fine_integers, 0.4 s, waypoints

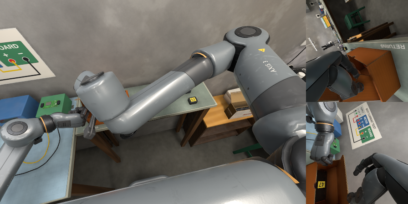R 427 107 270, 46 -15 -87, 61 77 20, 27, tips 17 16 123, 26 76 125, 6 44 75, -13 40 66. L 483 223 116, 89 -26 -38, 36 90 23, 0, tips 17 -35 123, 24 -52 125, 6 -45 63, -14 -43 56. Base. Head -12 55. Camera 120 -14 617, 56 -11 -82, -20 -98 0
42717,10680,26996,9301,24636,378,2706,1665,1626,12335,2617,7584,12475,560,4379,7484,-1313,4047,6648,48282,22298,11569,5168,18919,-176,0,1727,-3490,12284,2389,-5166,12452,560,-4514,6321,-1355,-4276,5626,0,0,0,-2008,9638

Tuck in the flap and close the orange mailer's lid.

44610,11606,26144,14958,24117,349,2704,1677,1616,12329,2613,7589,12472,560,4386,7443,-1332,4032,6604,48356,22301,11391,5238,18954,-165,0,1578,-4748,11890,2289,-3566,11652,560,-4435,6379,-1339,-4225,5667,3,0,-1,-1994,9631
